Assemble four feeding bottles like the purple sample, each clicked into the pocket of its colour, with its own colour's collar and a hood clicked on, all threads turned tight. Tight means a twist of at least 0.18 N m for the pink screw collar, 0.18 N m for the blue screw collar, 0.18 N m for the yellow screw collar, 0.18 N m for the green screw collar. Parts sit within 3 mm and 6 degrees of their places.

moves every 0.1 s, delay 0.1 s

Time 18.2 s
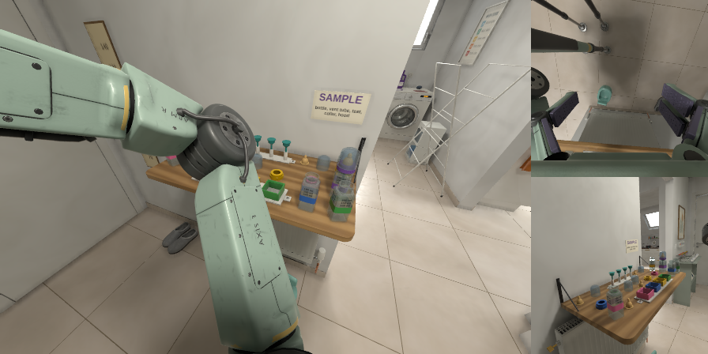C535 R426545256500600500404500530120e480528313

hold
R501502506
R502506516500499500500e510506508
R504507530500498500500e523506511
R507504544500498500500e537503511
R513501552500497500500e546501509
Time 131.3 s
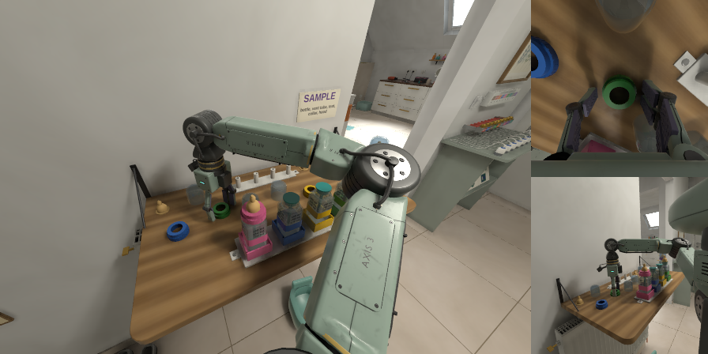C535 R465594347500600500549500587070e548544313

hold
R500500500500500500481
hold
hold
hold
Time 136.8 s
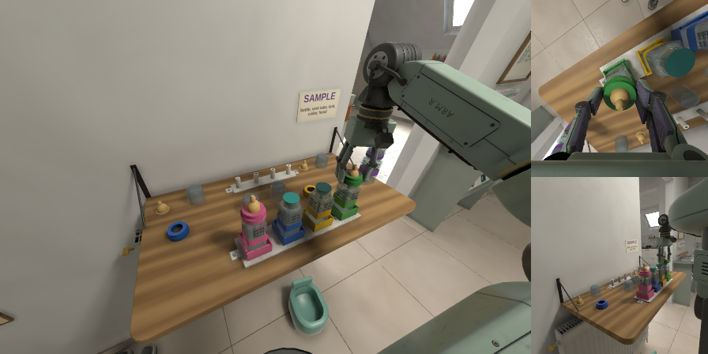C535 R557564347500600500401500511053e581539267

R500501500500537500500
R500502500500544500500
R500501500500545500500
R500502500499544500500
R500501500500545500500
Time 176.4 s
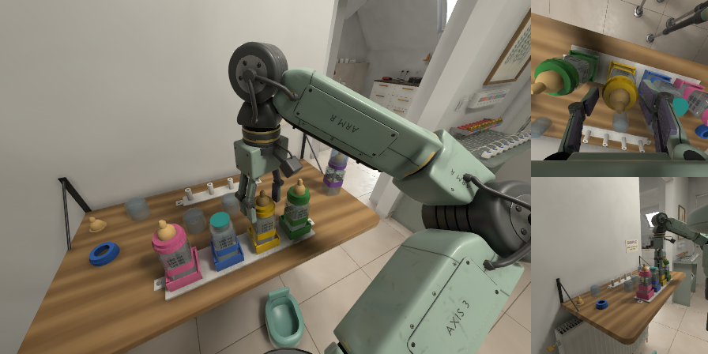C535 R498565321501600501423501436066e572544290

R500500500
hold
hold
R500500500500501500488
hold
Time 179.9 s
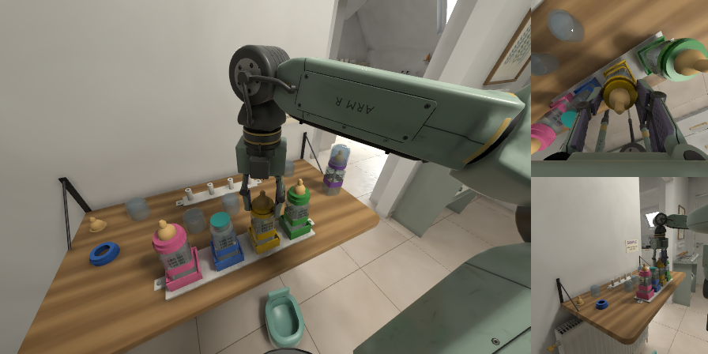C535 R497566321499600501596501471053e570525269

R500502500501540500500
R499501500500535500504
R499501499499531500500
R499501500500529501500
R499501500500530501500
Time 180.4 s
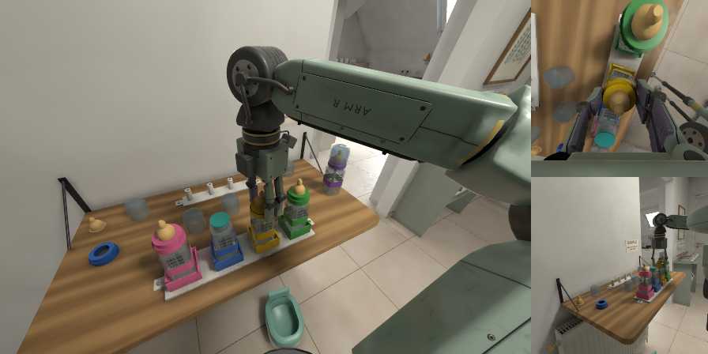C535 R498566321501600502559501419053e570525270

R500501501501529500500
R500501501501521500500
R500500501500509500500
R500500501
hold
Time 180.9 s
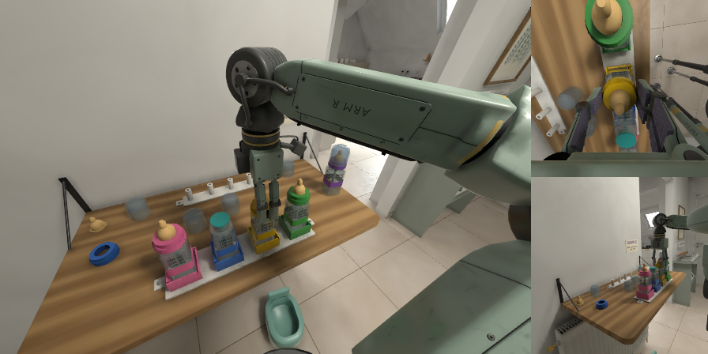C535 R498566321501600502530501404053e570525271

Re502504505
hold
R500500501500502500500e502507507
Re502506506
hold
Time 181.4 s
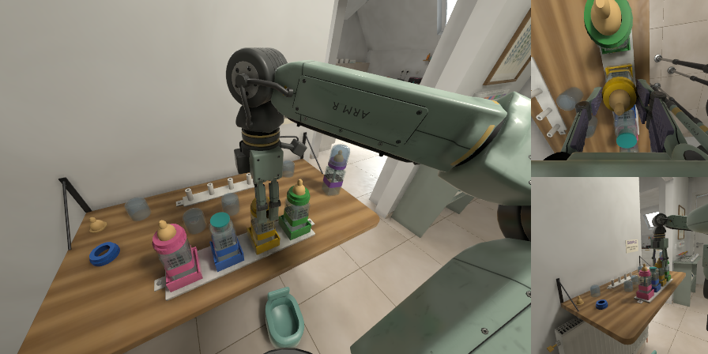C535 R498566321502600502529501404053e571528274

hold
hold
R500500501500501500519
hold
hold
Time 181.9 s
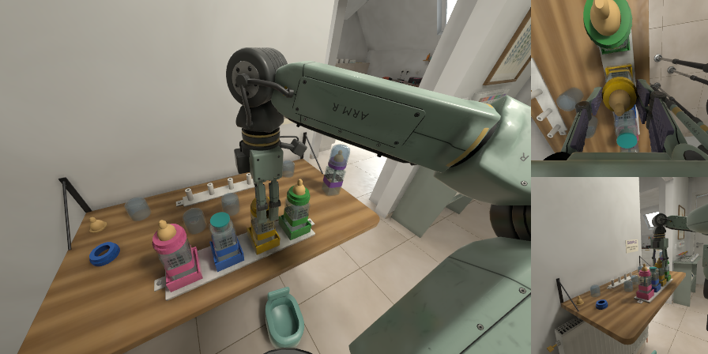C535 R498566321502600502528501404057e571528274

hold
hold
hold
R499496500
R499485500e499504508
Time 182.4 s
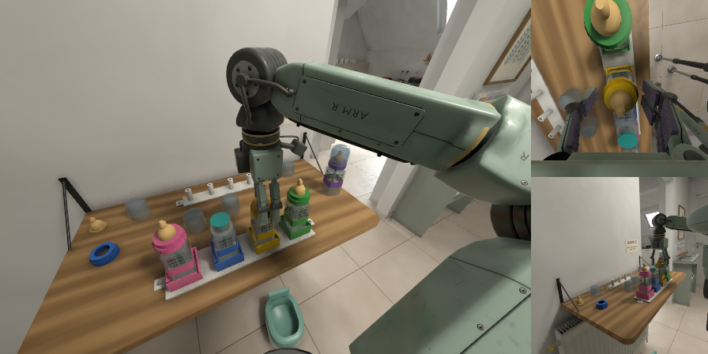C535 R498566321502600502528501404072e571528274

R499475500e498505513
R498471500500501500500e494497509
R492475502500502500500e489490507
R480490505499504501500e485493515
R470503512499506501503e481498527
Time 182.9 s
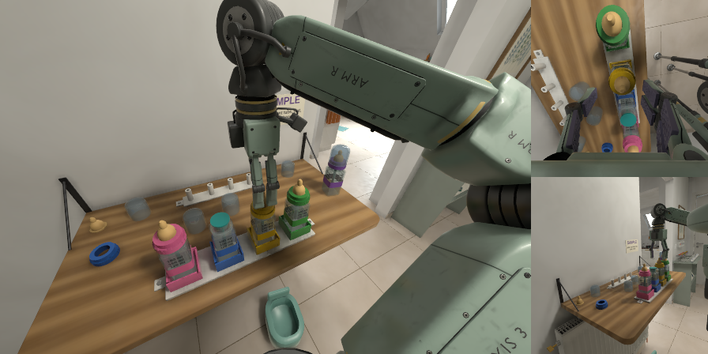C535 R493554322501600501524501403072e566526281

R466511522499505501500e477501534
R468517530500502501505e477511542
R472528538500499501500e479524547
R476537543500496500500e481525541
R480539542501495500500e482520532
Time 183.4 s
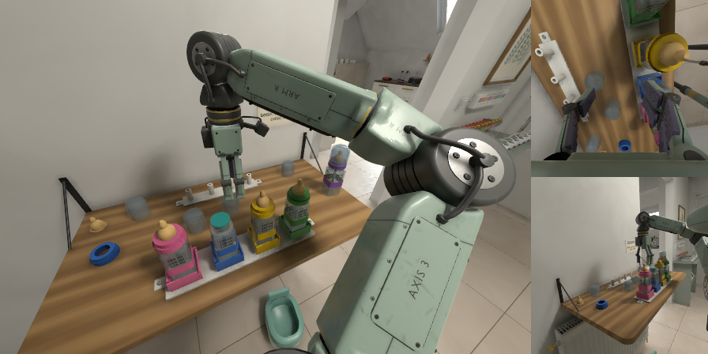C535 R477566339500600499522499403077e554533302

R484534535501495500500
R490527524501497501500
R495518513501498501500
R499508505
hold
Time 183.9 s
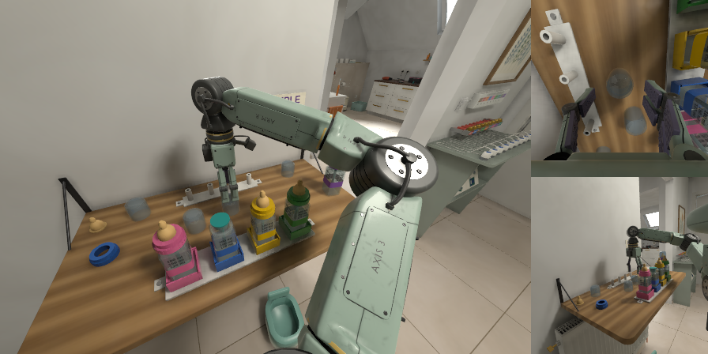C535 R472578351500600500528500404077e549539310

hold
R500500500
R500504500
R500511499
R500519499500499500495
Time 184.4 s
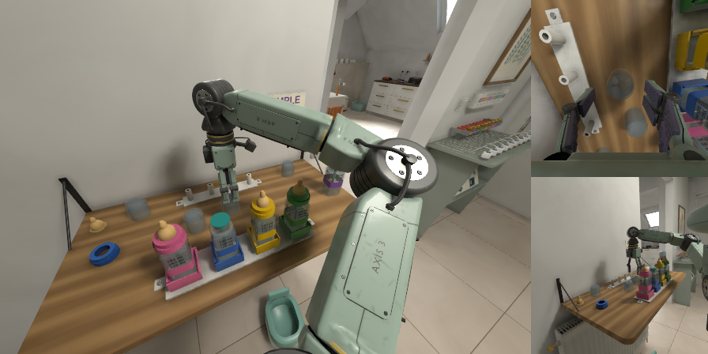C535 R472580351500600500528500404077e550540310

R500525499
R500525500500500500494
R500519500
R500513500
R500508500
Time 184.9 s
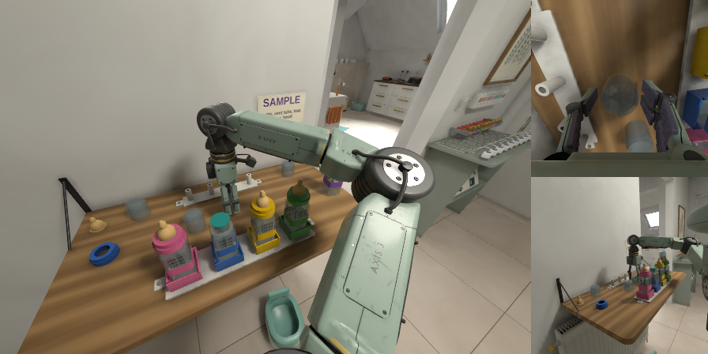C535 R472592351500600500528500404070e552545311

R500504500
hold
hold
R500500500500500500482
hold
hold
